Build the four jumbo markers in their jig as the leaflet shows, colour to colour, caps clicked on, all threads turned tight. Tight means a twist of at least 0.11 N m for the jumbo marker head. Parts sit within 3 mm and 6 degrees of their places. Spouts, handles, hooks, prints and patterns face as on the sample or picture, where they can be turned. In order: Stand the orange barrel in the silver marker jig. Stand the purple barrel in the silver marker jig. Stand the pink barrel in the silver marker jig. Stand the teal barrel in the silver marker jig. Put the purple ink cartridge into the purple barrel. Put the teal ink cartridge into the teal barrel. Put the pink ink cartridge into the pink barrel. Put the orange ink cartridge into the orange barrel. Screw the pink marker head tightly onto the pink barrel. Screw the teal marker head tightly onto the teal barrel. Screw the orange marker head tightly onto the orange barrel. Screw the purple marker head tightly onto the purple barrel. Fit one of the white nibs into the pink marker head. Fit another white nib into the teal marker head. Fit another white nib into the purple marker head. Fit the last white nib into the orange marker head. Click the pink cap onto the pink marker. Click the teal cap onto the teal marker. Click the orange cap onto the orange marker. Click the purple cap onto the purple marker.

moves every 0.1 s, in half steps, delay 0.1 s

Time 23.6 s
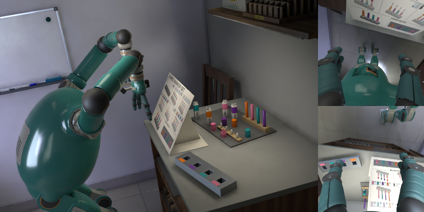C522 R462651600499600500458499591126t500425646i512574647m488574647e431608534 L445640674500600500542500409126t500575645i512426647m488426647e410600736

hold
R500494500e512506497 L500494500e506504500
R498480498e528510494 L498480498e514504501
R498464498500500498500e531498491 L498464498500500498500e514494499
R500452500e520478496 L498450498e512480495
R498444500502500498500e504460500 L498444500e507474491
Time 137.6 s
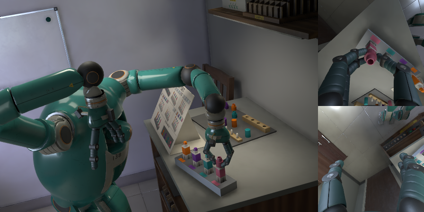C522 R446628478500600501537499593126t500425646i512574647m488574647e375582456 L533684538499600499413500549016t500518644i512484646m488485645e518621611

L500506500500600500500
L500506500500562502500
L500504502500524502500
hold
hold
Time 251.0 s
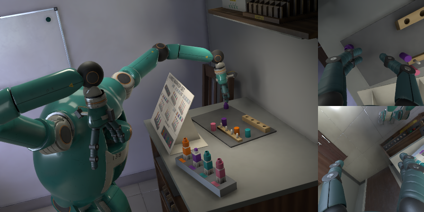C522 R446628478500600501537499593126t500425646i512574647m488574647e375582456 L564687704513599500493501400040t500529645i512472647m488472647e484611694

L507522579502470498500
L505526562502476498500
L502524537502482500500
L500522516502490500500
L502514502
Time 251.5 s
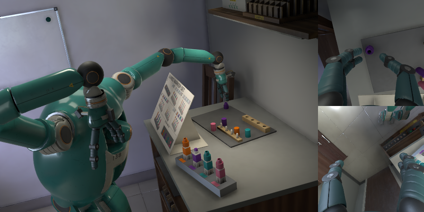C522 R446628478500600501537499593126t500425646i512574647m488574647e375582456 L565693721513599503516501401040t500529645i512472647m488472647e490618691

L500508500
L500504500500500500500
hold
L500502500
hold
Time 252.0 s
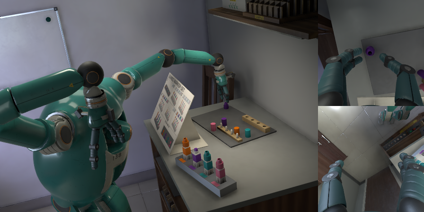C522 R446628478500600501537499593126t500425646i512574647m488574647e375582456 L565694721513599504517502401040t500529645i512472647m488472647e491619691

hold
hold
L500510500t500497500i500502500m500503500
L500524502t500487497i500510498m500511498
L500536502t500497499i500503499m500503499
L500540500t500487496i500511497m500511497
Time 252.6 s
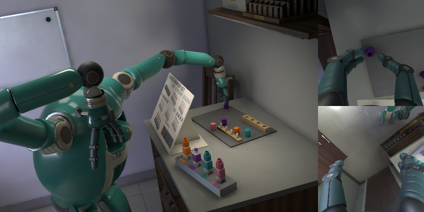C522 R446628478500600501537499593126t500425646i512574647m488574647e375582456 L565698721513599504517502401028t500522644i512476646m488478646e491620691

L500534500t500505502i500498501m500497501
L498526500m500496501
L500516500t500509503
L500510500t500504501i500497501
Lt500501500
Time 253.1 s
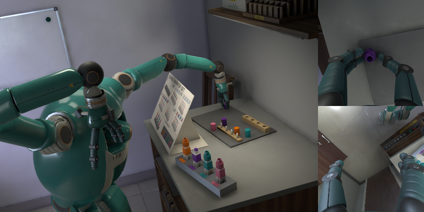C522 R446628478500600501537499593126t500425646i512574647m488574647e375582456 L565705721513599504517502401033t500526646i512476646m488476646e492625690

L500502500
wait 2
Lt500496500i500504500m500503500
Lt500495500i500505500m500504500
Lt500495500i500505500m500504500
Lt500497500i500504500m500504500
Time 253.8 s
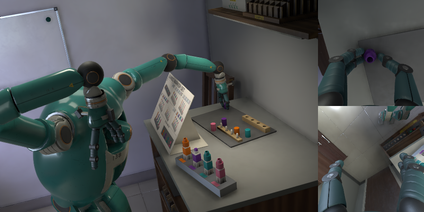C522 R446628478500600501537499593126t500425646i512574647m488574647e375582456 L565705721513599504517502401029t500523646i512478647m488477646e493625690

Lt500491497i500507498m500506499
Lt500483493i500513495m500512496
L500498498t500482493i500514495m500512496
L500486492500496500500t500487495i500512496m500509497
L500472482500490500500t500491497i500510497m500507498
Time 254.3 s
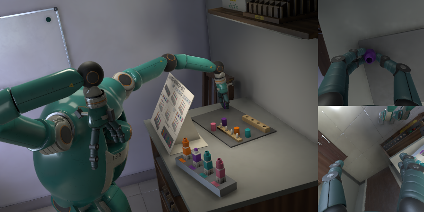C522 R446628478500600501537499593126t500425646i512574647m488574647e375582456 L565705721513599504517502401019t500518644i512481646m488482646e493625690

L497464456500478500500t500492497i500509497m500506498
L498464426500470500500t500493498i500508498m500505499
L498468407500464500500i500507498m500504499
L498472397500462502500t500493498
L497476395498460502500t500494498i500506498m500504499
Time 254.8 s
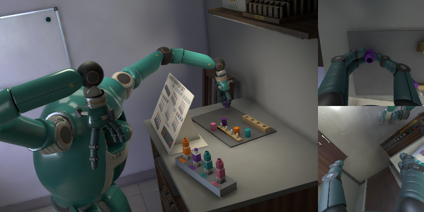C522 R446628478500600501537499593126t500425646i512574647m488574647e375582456 L565697707512599507537502407020t500519645i512481646m488482646e488615692

L497478395498460500500m500503499
L496480397500460500500t500495498
L497482395500460502500i500505499e521494480
Re500500498 L496482397500462502500e528494475
L497482395500462502500
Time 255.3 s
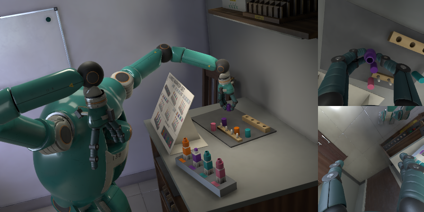C522 R446628478500600501537499593126t500425646i512574647m488574647e375581456 L564691679509599511568502426021t500519645i512481646m488482646e490612690

L494484396500460502500
L492478396500460500500
L484480398500460502500
L480480397500460502500
L473480402500460502500
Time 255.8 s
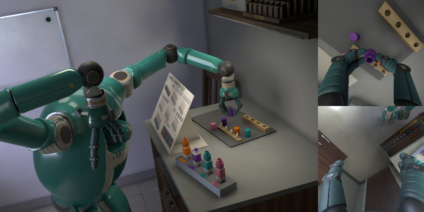C522 R446628478500600501537499593126t500425646i512574647m488574647e375582456 L562686651504599513589502455021t500519645i512481647m488482646e499612682

L467480400500460500500
L462480405500462500500e524490464
L455480408500462502500
L449480409500460502500
L446480412500460500500
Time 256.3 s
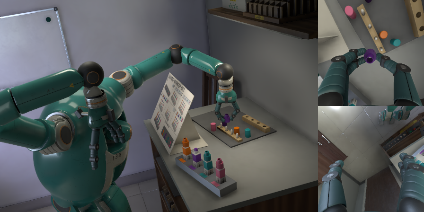C522 R446628478500600501537499593126t500425646i512574647m488574647e376582456 L552681625499599514599503489021t500519645i512481647m488482646e506611672

L441482415500460502500
L441482417500460502500t500494498i500506498
L439482417500462502500t500493498i500507498m500504499e517486459
L438482419500462502500
L438480419500460500500t500496499i500505498m500502499
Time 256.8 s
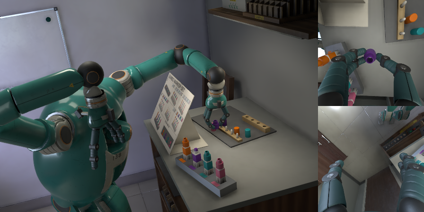C522 R446628478500600501537499593126t500425646i512574647m488574647e376582456 L537676601494599512597503525020t500519645i512481647m488482646e511609662

L439482417500460500500m500503499
L441484417500460502500t500495498
L440490419500462502500t500496499i500504499m500502500
L446496429500466502500
L456502441500472500500t500495499i500505499m500503499
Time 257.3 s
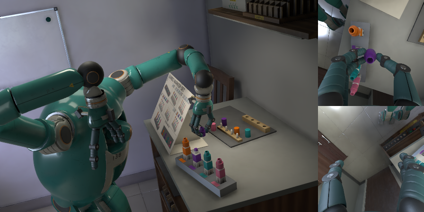C522 R446628478500600501537499593126t500425646i512574647m488574647e376582456 L520672579490599510582503558021t500519645i512481646m488482646e516607646

L472510461500480500500
L484516480498488500500t500496499i500504499m500502499
L495514493498494502500t500497499i500503499
L500510498t500498499m500501500
hold
